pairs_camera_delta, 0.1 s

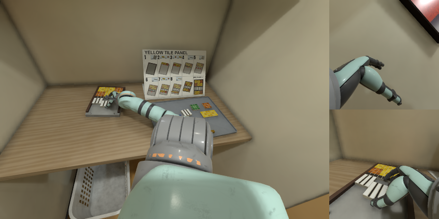R -324 -45 788, -76 45 46, -7 -77 63, 41, tips 12 3 104, 13 76 105, 6 37 62. L -398 480 30, -62 -67 40, 68 -21 71, 81, tips 13 10 103, 18 -89 104, 3 -89 105. Base. Head -78 41. Camera 1402, 10 -74 -67

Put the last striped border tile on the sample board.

R: position x=-3 y=-7 z=+8 rotation rx=+0.0 ry=+0.0 rz=+0.1 grip=-1 thumb thumb_x=+0 thumb_y=+0 thumb_z=+0 index index_x=+0 index_y=-1 index_z=+0 middle middle_x=+0 middle_y=+0 middle_z=+0 | L: position x=+0 y=+0 z=+0 rotation rx=+0.1 ry=+0.0 rz=+0.0 | base forward=+0 left=+0 turn_left=+0.0 | head pan=+0.1 tilt=+0.0
